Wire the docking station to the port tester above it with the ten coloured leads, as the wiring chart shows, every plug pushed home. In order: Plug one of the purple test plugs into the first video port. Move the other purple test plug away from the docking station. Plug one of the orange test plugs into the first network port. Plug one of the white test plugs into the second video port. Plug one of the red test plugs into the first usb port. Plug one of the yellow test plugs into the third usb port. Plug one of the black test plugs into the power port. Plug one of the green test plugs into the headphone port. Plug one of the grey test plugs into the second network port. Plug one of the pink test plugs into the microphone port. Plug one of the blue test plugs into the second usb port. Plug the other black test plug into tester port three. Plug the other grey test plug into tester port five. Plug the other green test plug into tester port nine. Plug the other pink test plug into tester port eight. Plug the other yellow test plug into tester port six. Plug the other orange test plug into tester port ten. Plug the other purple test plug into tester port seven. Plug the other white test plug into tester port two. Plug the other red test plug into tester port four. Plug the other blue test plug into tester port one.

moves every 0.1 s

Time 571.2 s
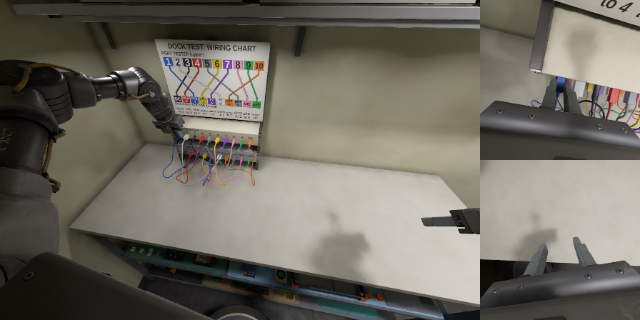C543 R626603301498590543600500505050e656533218 L429615414506593537598500482015e397534335

hold
L499499500
R500499499 L500497498
L500495495
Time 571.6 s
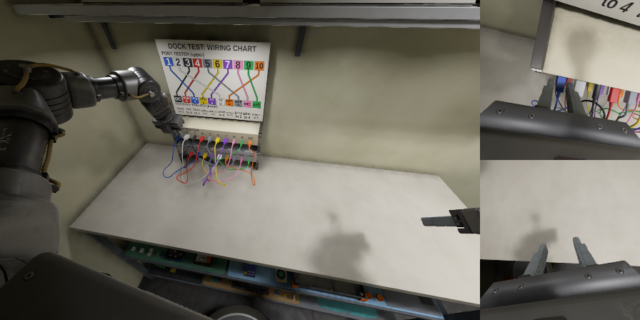C543 R626603301498590543600500505050e656533218 L429615413506593537598500482024e396533335

L502491490
L504487485501500500500
L511487481503500500500
L520488480504500499500
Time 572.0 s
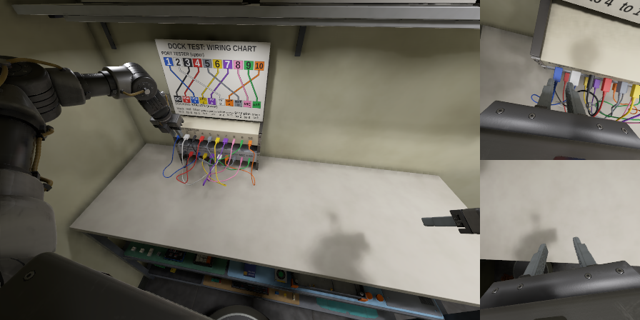C543 R626603301498590543600500505050e656533218 L432610408506592539598501482024e392531332

L531491481506500498500
L540494482507500498500
L545496482508500499500
L545496482509500499500e515494507
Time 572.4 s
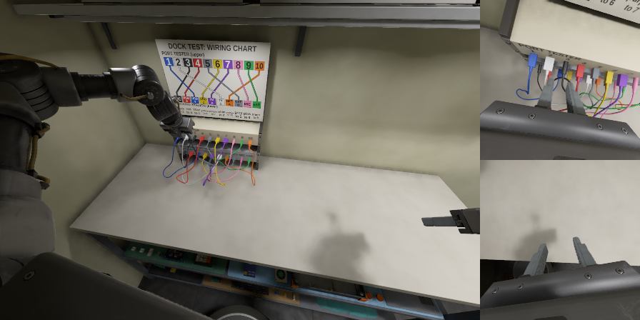C543 R626603301498590543600500505050e656533218 L447607400508587548598500483024e393529332

L544496483509500498500e519493508
L541496483508500498500e521494509
L534497486506500499500e521496509
L526498490505500499500e518496507
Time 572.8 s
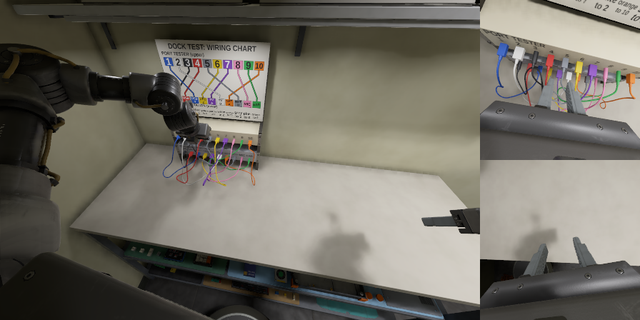C543 R626603301498590543600500505050e655533218 L463605393510581558599500483024e402527336

L515499494
L506499497
L502499499
R499500500
